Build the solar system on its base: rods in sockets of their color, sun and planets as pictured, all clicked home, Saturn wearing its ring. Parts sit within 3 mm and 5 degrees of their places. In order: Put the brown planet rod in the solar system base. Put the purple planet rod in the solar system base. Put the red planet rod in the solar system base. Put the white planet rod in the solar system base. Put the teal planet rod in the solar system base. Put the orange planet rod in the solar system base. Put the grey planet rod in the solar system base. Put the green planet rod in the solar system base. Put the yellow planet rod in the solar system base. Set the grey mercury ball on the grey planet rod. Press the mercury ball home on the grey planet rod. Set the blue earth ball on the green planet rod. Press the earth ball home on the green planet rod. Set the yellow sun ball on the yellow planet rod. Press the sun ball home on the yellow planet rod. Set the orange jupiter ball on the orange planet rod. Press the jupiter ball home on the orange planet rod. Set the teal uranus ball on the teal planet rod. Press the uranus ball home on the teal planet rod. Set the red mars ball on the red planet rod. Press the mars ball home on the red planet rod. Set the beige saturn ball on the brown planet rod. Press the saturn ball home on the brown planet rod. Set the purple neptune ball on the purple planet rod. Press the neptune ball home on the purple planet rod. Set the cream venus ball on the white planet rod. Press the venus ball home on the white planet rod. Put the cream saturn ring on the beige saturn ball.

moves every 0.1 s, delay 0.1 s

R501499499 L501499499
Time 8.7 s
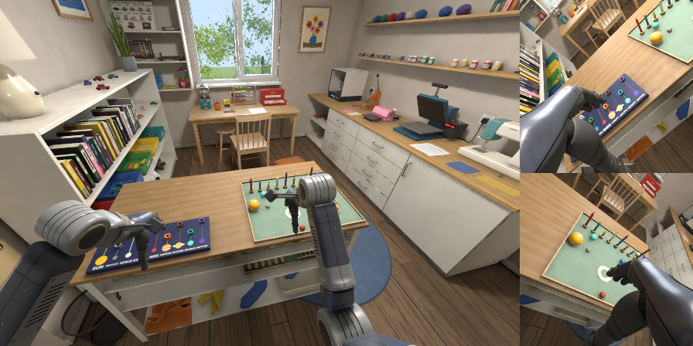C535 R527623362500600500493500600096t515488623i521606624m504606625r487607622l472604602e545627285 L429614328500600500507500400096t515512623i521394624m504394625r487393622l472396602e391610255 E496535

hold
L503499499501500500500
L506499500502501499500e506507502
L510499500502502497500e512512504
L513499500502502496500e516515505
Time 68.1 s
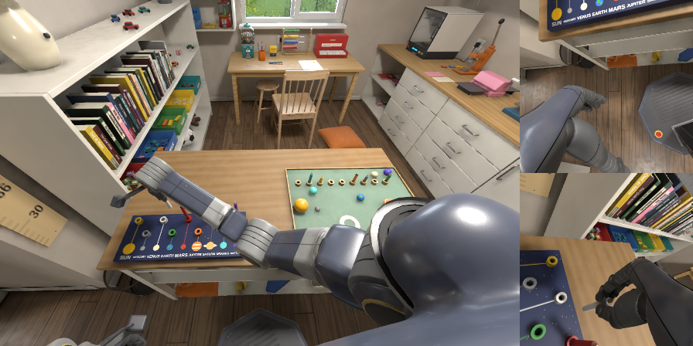C548 R411640344503600505426499567003t515537625i524553626m506557626r490541560l479540555e498612295 L436649240532585458550447432096t515512623i521394624m504394625r487393622l472396602e471626187 E474548

R481499489500496501500
R492499495500498501500
hold
hold
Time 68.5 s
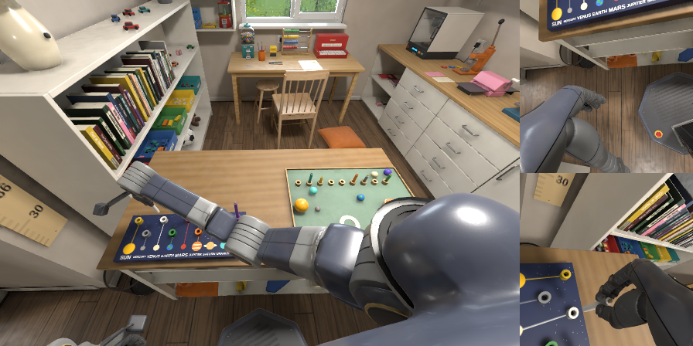C548 R406640341502600505423499564003t515537625i524553626m506557626r490541560l479540555e495610295 L436649240532585458550447432096t515512623i521394624m504394625r487393622l472396602e471626187 E474548

hold
hold
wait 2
R502500500
hold
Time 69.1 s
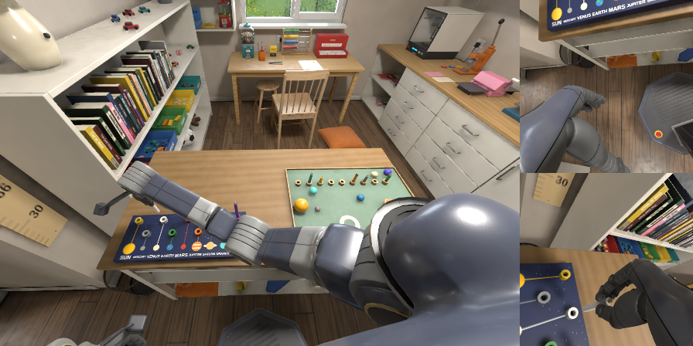C548 R406641341502600505423498564003t515537625i524553626m506557626r490541560l479540555e496610295 L436649240532585458550447432096t515512623i521394624m504394625r487393622l472396602e471626187 E474548

hold
hold
R501507499499500500500
R501515500
R501522500498500500500
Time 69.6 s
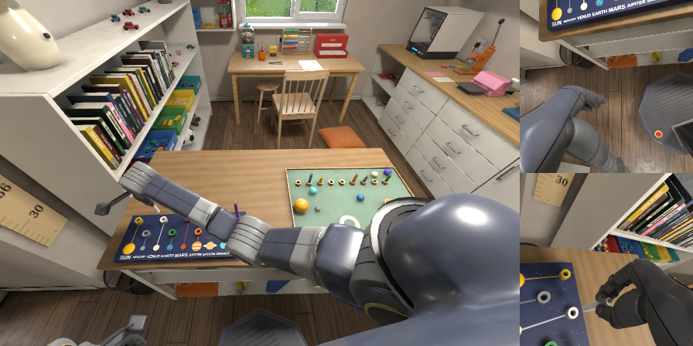C548 R406643341502600504423499564003t515537625i524553626m506557626r490541560l479540555e496610294 L436649240532585458550447432096t515512623i521394624m504394625r487393622l472396602e471626187 E474548

R501525500
R502522500
R501517500
R501513500
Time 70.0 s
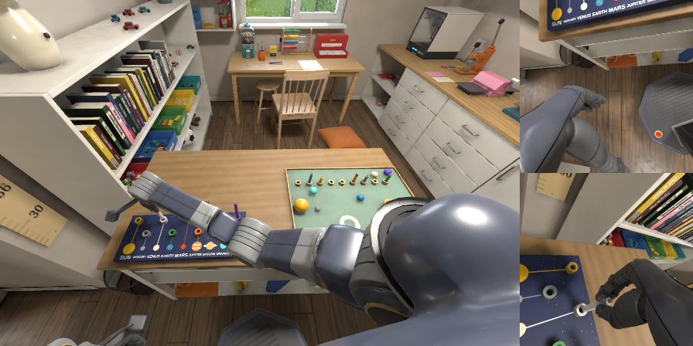C548 R406653342502600503423500564003t515537625i524553626m506557626r490541560l479540555e497612294 L436649240532585458550447432096t515512623i521394624m504394625r487393622l472396602e471626187 E474548

R501510499
R501506499
hold
hold
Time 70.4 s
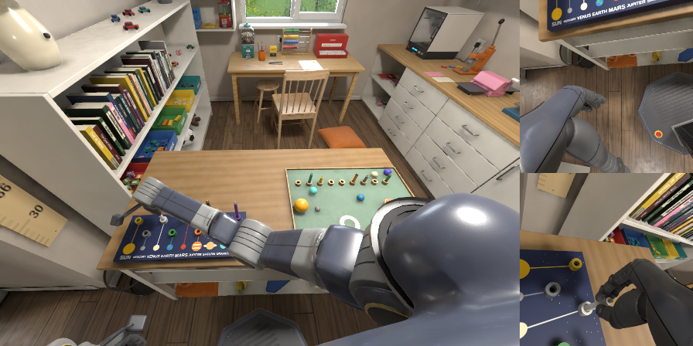C548 R406657342502600503423500564003t515537625i524553626m506557626r490541560l479540555e497612293 L436649240532585458550447432096t515512623i521394624m504394625r487393622l472396602e471626187 E474548

R502500500499500500500t501505499i500498500m500496499
Rt500502500i500499500m500499500
Rt500499500i500501500m500501500
R501500499t500498500i500502500m500502500
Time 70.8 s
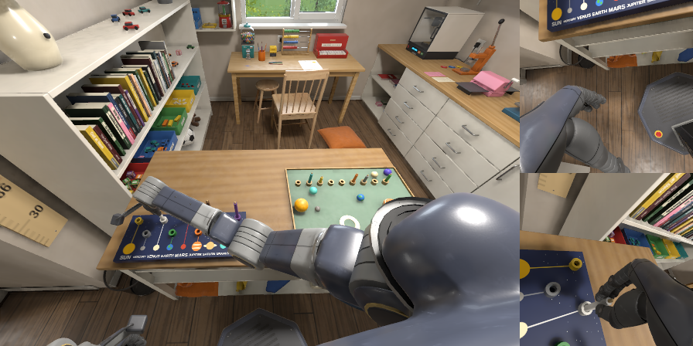C548 R406657342502600502423500564004t515536625i524553626m506557626r490541560l479540555e497612294 L436649240532585458550447432096t515512623i521394624m504394625r487393622l472396602e471626187 E474548

Rt500497500i500504500m500504500
Rt500496500i500505500m500504500
Rt500491499i500513499m500509499r500500502l500500502
Rt500493499m500506499l500499503
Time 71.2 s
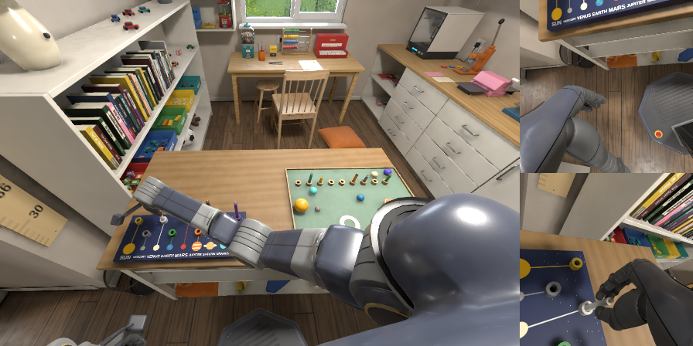C548 R406657342502600502423501564012t515532625i524557626m506561626r490541560l479540555e497612294 L436649240532585458550447432096t515512623i521394624m504394625r487393622l472396602e471626187 E474548

Ri500508500r499500503l500498503
Rt500499500m500501500l500499503
R501497500r500500502
R501491500r500500502
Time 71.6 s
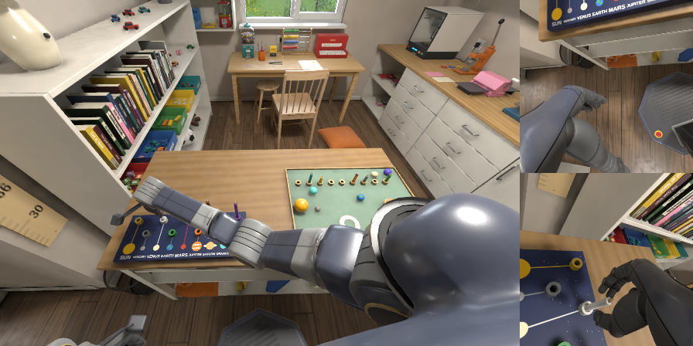C548 R406657342502600502423501564025t515527624i524567626m506567625r490541564l479539558e497612294 L436649240532585458550447432096t515512623i521394624m504394625r487393622l472396602e471626187 E474548

R502482500
R505469501r500499501
R511461503500502500500r500499501
R526471508500505500500
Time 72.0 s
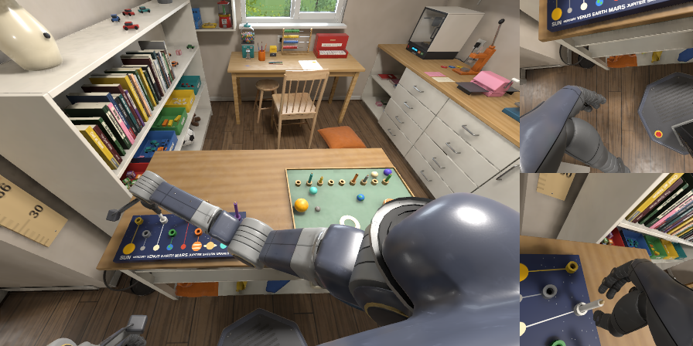C548 R407647342502600502424500565025t515527624i524567626m506567625r490540565l479539559e497611295 L436649240532585458550447432096t515512623i521394624m504394625r487393622l472396602e471626187 E474548

R542487512500508500500t500499500m500501500
R550497515500510500500
R550501516500510500500
R550503516500510500500
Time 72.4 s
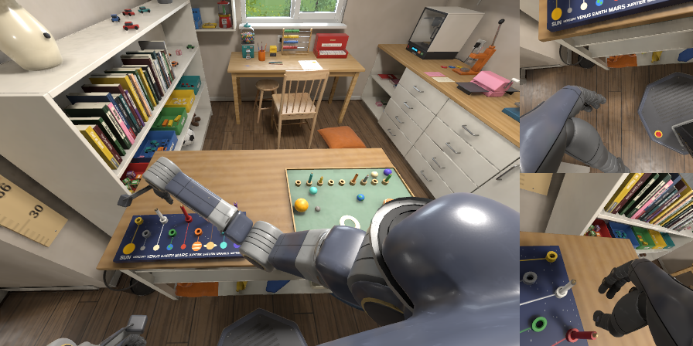C548 R425641348502600502433500574026t515526624i524567626m506568625r490540566l479539559e508620294 L436649240532585458550447432096t515512623i521394624m504394625r487393622l472396602e471626187 E474548

R550502516500510500500
R549502516500510500500
R549502516500510500500
R549502515499510500500
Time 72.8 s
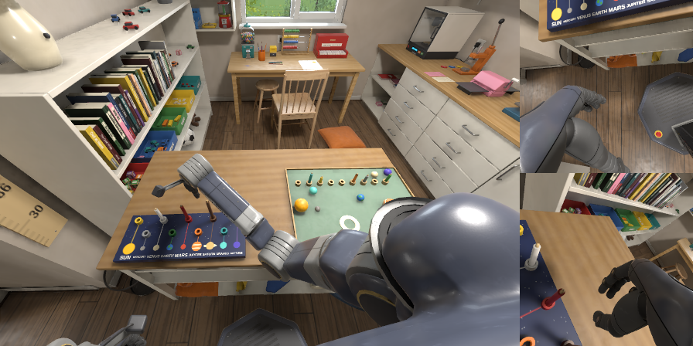C548 R447643356501600502445499583027t515526624i524567626m506568625r490540566l479539559e518626290 L436649240532585458550447432096t515512623i521394624m504394625r487393622l472396602e471626187 E474548

R549502515499510500500
R549502516500510499500
R549501516500509499500
R549501515500509500500
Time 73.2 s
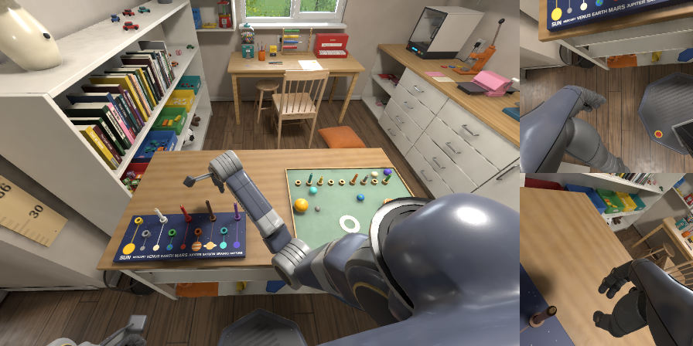C548 R468644363502600501458500591027t515526624i524567626m506568625r490540566l479539559e525629287 L436649240532585458550447432096t515512623i521394624m504394625r487393622l472396602e471626187 E474548

R548502515500510500500
R548502515500510500500
R549502515500510500500
R549501516500510500500
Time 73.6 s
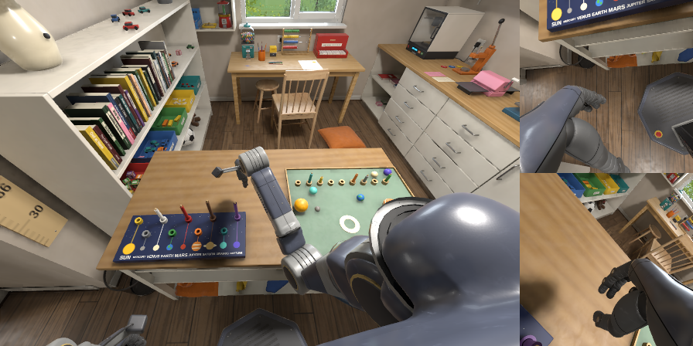C548 R490645370501600500473500596027t515526624i524567626m506568625r490540566l479539559e530631285 L436649240532585458550447432096t515512623i521394624m504394625r487393622l472396602e471626187 E474548

R549501516500510500500
R548501515500510500500
R548502515500510500500
R548502515501510500500
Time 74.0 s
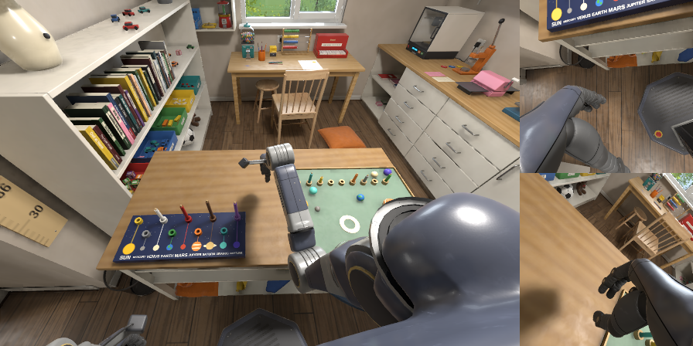C548 R512645378500600500488500599027t515526624i524567626m506568625r490540566l479539559e533631286 L436649240532585458550447432096t515512623i521394624m504394625r487393622l472396602e471626187 E474548

R549501515501510500500
R549501515500510500500
R548501515500510500500
R548501515500510500500
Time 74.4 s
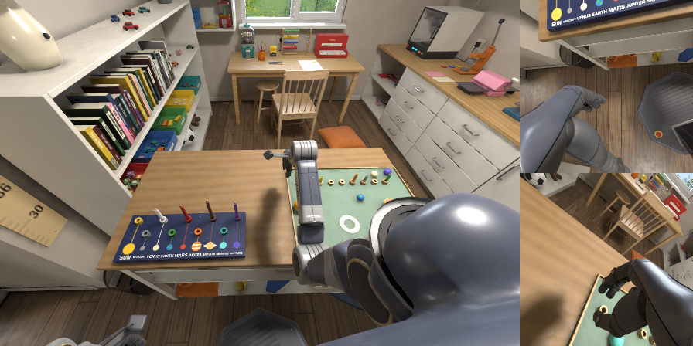C548 R534646385500600500503500600027t515526624i524567626m506568625r490540566l479539559e535630291 L436649240532585458551447432096t515512623i521394624m504394625r487393622l472396602e471626187 E474548

R548502515500510500500
R545505514500509499500
R539509512500508499500
R523514507501505500500
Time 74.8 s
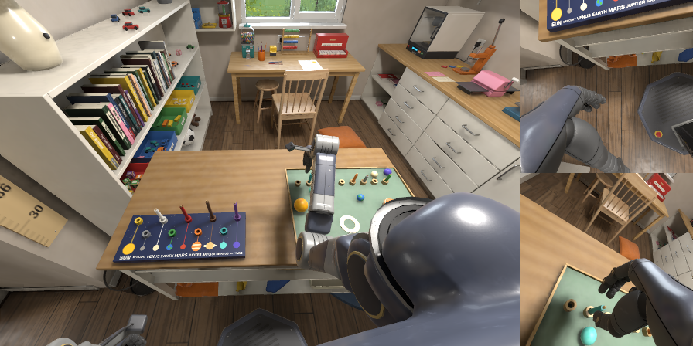C548 R554649392500600499518501598027t515526624i524567626m506568625r490540566l479539559e538627297 L436649240532585458551447432096t515512623i521394624m504394625r487393622l472396602e471626187 E474548

R508515501
R500509498
R499502499
hold
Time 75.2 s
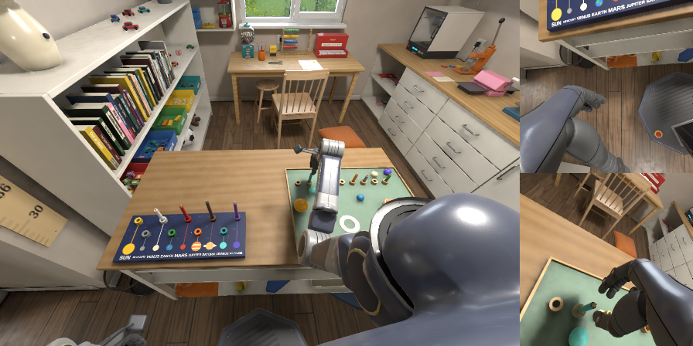C548 R558654393500600500521500598027t515526624i524567626m506568625r490540566l479539559e538628296 L436649240532585458551447432096t515512623i521394624m504394625r487393622l472396602e470626187 E474548

hold
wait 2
R499498498
R498498498
hold
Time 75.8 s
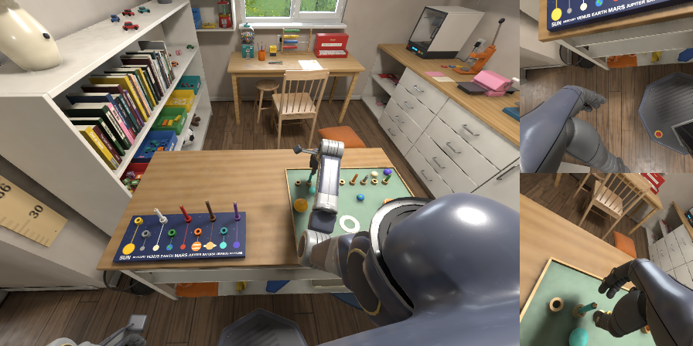C548 R558654393500600500521500598027t515526624i524567626m506568625r490540566l479539559e538628296 L436649240532585458551447432096t515512623i521394624m504394625r487393622l472396602e470626187 E474548

hold
hold
R500506498
R500513498
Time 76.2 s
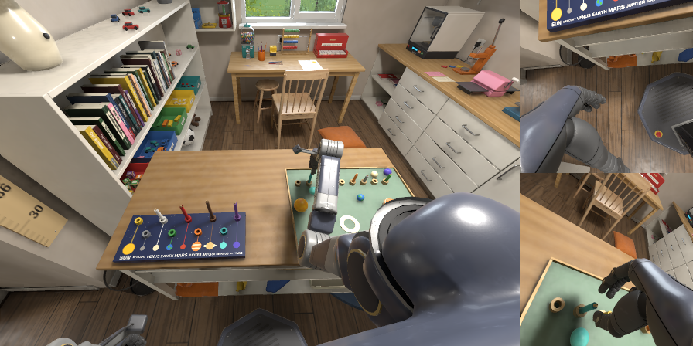C548 R558655393500600500521500598027t515526624i524567626m506568625r490540566l479539559e538628295 L436649240532585458551447432096t515512623i521394624m504394625r487393622l472396602e470626187 E474548

R500517498
R500517498
R500516499500500500500
R500513499
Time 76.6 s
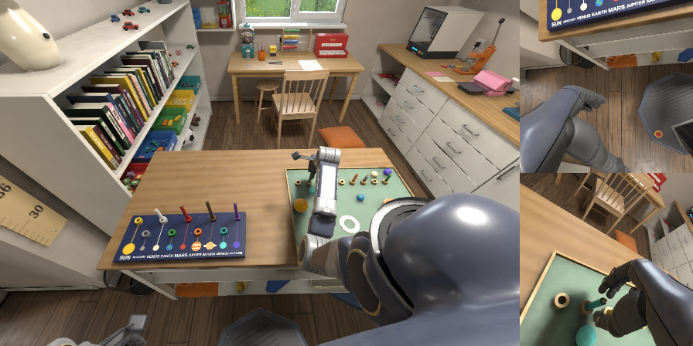C548 R558663393500600500521500598027t515526624i524567626m506568625r490540566l479539559e539629293 L436649240532585458551447432096t515512623i521394624m504394625r487393622l472396602e470626187 E474548

R500507498
hold
R500499499
Rt500504500i500495500m500496500
Rt500505500i500494500
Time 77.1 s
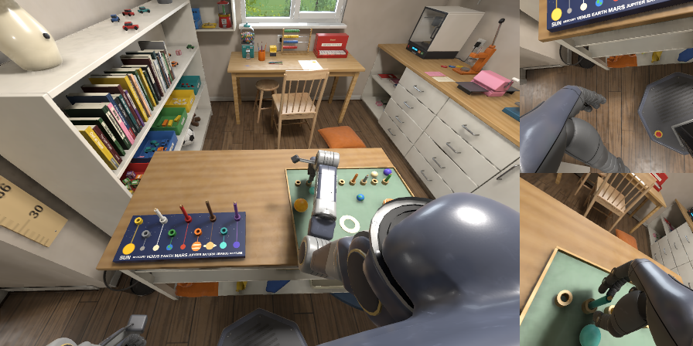C548 R558665392500600500521500598027t515526624i524567626m506568625r490540566l479539559e539630292 L436649240532585458551447432096t515512623i521394624m504394625r487393622l472396602e470626187 E474548

Rt500505500i500494500m500495500
Rt500504500i500494500m500495500
Rt500504500i500494500m500495500
Rt500504500i500494500m500495500
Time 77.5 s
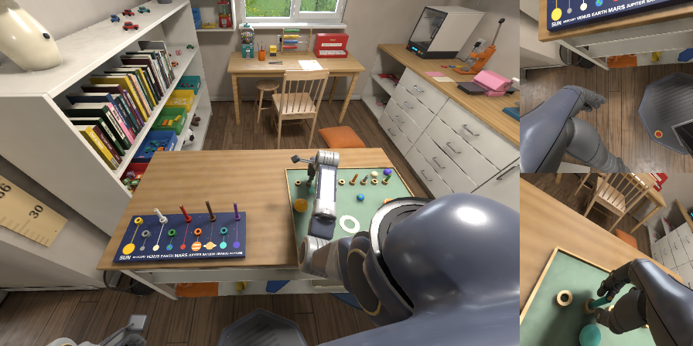C548 R558665392500600500521500598014t515532624i524559626m506561625r490540566l479539559e539630292 L436649240532585458551447432096t515512623i521394624m504394625r487393622l472396602e470626187 E474548

Rt500504500i500493500m500495500
Rt500504500i500494499m500495500
Rm500495500
Rt500504499i499497499m500499499
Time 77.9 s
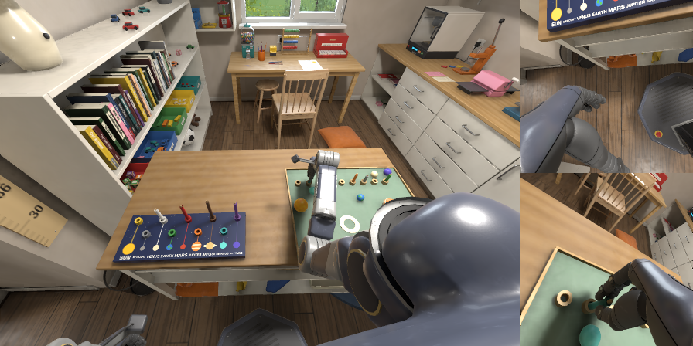C548 R558665393500600500521500598005t515535625i524552626m506556626r490540566l479539559e539630292 L436649240532585458551447432096t515512623i521394624m504394625r487393622l472396602e470626187 E474548

R500498499t500506498r500501498l500500498
R500492499t501507498i499497500m500497499r500500497
R500483499m500496498l501500497
R500474499i499496499m500495498r500500497l501501498
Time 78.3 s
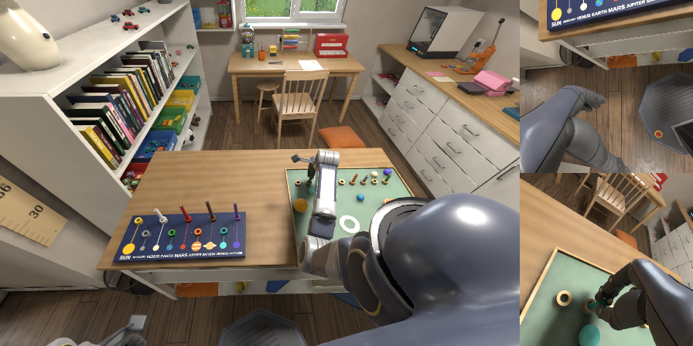C548 R558662393500600500521500598003t515536624i524552626m506557626r490540564l478539558e539629293 L436649240532585458551447432096t515512623i521394624m504394625r487393622l472396602e470626187 E474548

R500468499
R500470499
R500478499
R500488499
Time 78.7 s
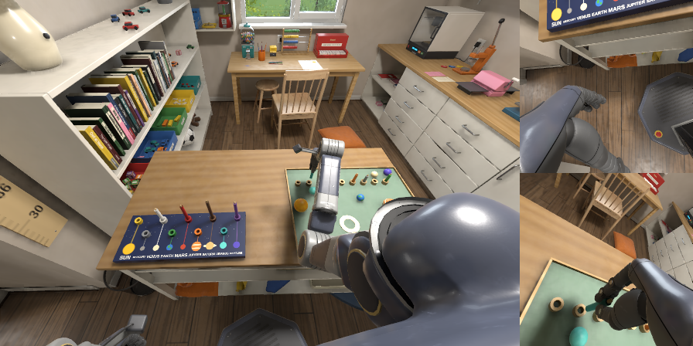C548 R558650393500600500521500598003t515536625i524551626m507556625r490540562l479540556e538627297 L436649240532585458551447432096t515512623i521394624m504394625r487393622l472396602e470626187 E474548

hold
hold
hold
hold
R495499494500499500500
